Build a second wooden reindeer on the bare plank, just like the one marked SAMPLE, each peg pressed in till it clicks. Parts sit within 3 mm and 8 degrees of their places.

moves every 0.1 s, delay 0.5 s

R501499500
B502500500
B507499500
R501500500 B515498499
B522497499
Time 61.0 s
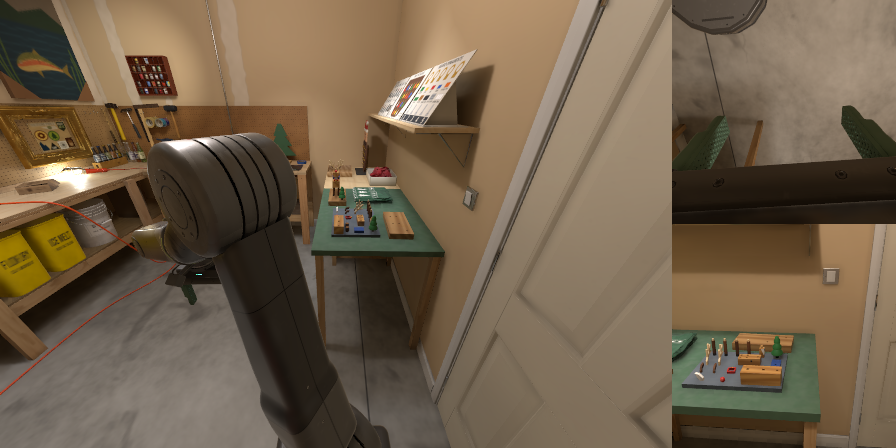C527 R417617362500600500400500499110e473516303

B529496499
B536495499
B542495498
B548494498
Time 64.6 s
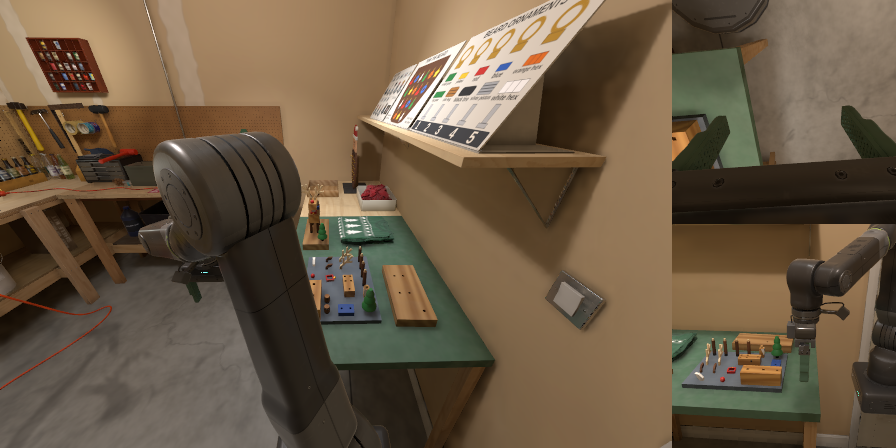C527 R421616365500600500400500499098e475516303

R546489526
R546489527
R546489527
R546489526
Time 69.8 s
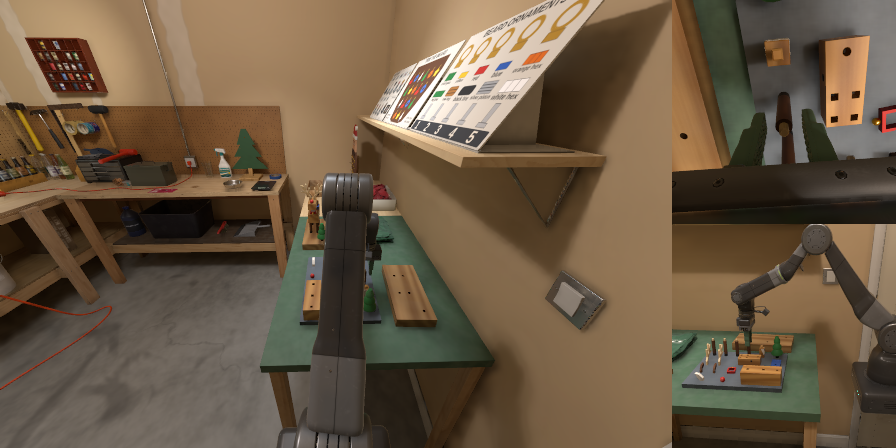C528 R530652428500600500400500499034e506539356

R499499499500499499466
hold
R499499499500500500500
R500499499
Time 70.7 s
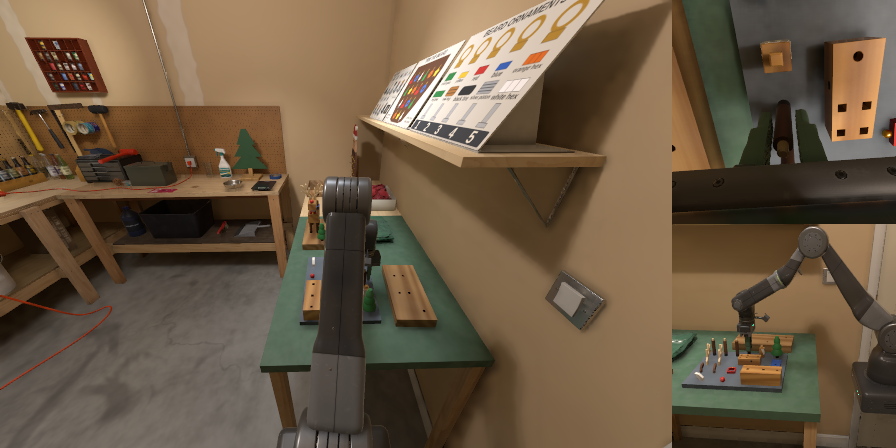C528 R530657428500600500400500498015e506542359

R501489499
R506482501
R514478502
R527479504500501500500
R539484507
R545490508500501500500
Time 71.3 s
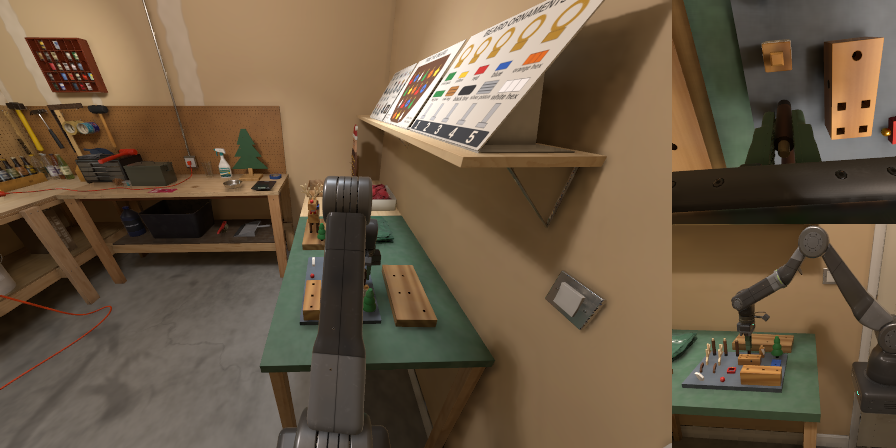C528 R530655428500600500400500499015e506541358

R547493508500501500500
R547495508500501500500
R546496508
R541497508500501499500
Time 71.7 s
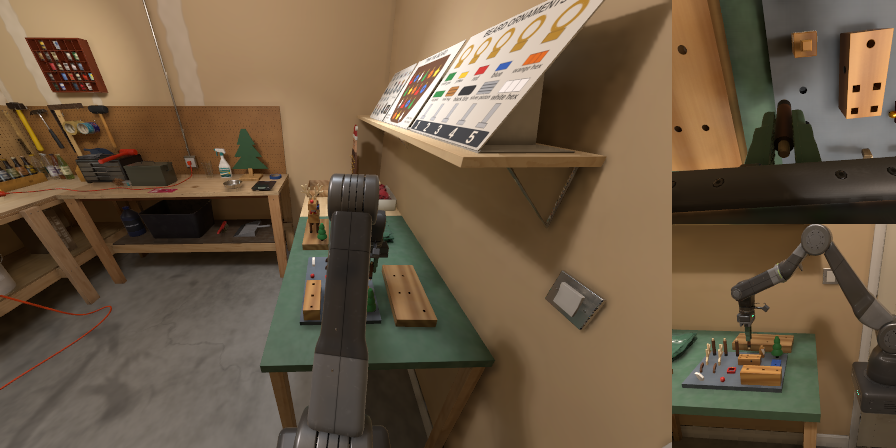C528 R539647430500600500400500499015e509540357

R534499506
R523501503
R513502501
R505501500
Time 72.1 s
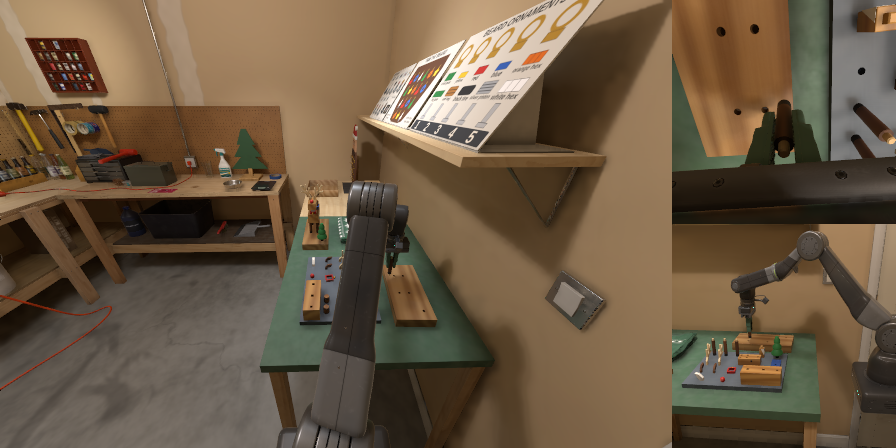C528 R559645434499600500400499501015e519545360

R501500500
hold
hold
R498502500
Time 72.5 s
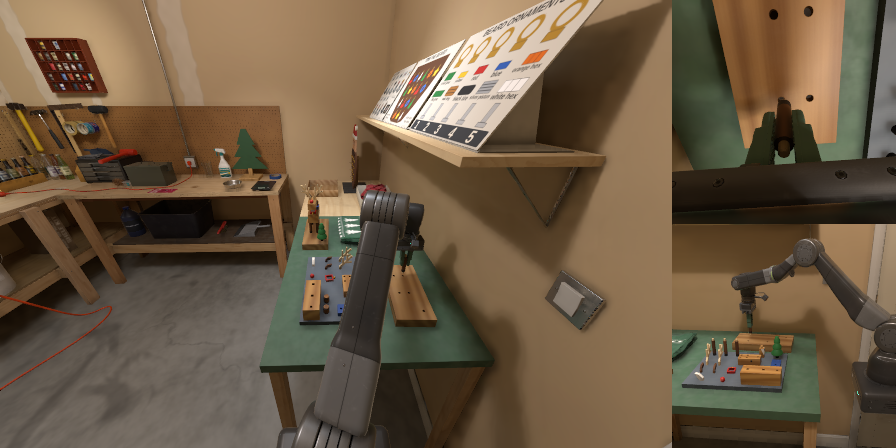C528 R572645436500600499400500501015e527551363

R498505500500501500500
R498507500
R498508500
R498508500
R498507500
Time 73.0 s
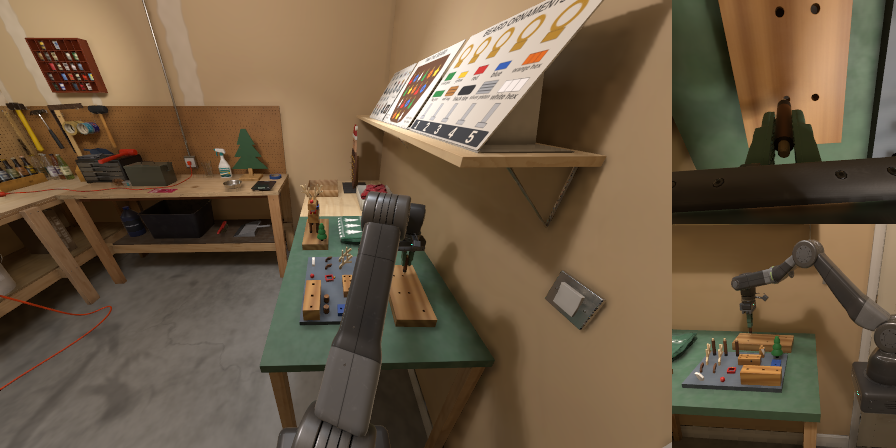C528 R574645436500600499400500501015e528552363

R499506499501500500500
R499505499
R499505499
R499506499
